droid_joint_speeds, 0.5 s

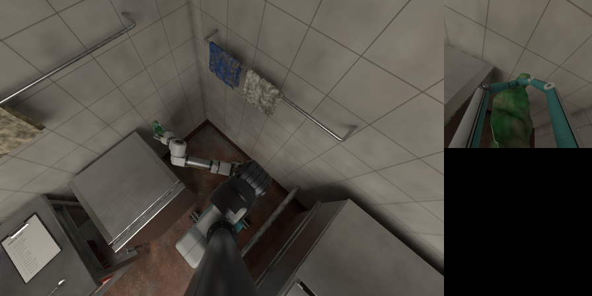R joints 10 13 -33 100 -27 -49 142, 693 -124 154, 91 0 -42, -2 -100 -6, 0, tips 0 -3 200, 7 1 201, -1 8 200. Torso joints 525. Base. Camera 14 -46 1174, 25 -25 -93, -71 -70 0

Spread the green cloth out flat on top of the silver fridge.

[-0.02, -0.02, 0.01, -0.07, -0.06, 0.07, 0.05, 0.91, 0.000, 0.000, 0.000, 0.000, 0.000, 0.000, 0.000, 0.000, 0.000, 0.000, 0.000, 0.000, 0.000]
